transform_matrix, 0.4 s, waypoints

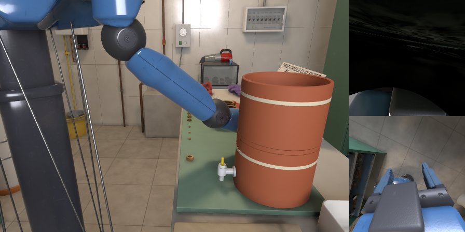R 426 -301 830, 34 -6 -94, -9 -100 3, 75. L 40 772 838, -93 -5 -36, 5 -100 0, 38. Base. Camera 678 -61 1223, -76 55 -33, 59 81 -1
right matrix: 0.936 -0.088 0.342 0.426 -0.073 -0.996 -0.057 -0.301 0.346 0.028 -0.938 0.830; gripper: 0.075
left matrix: 0.361 0.049 -0.931 0.040 0.019 -0.999 -0.045 0.772 -0.933 -0.001 -0.361 0.838; gripper: 0.038
base: 0.000 0.000 0.000

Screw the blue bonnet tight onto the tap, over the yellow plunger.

right matrix: 0.936 -0.088 0.342 0.426 -0.074 -0.996 -0.057 -0.302 0.345 0.028 -0.938 0.830
left matrix: 0.360 0.048 -0.932 0.012 0.019 -0.999 -0.044 0.771 -0.933 -0.002 -0.360 0.833
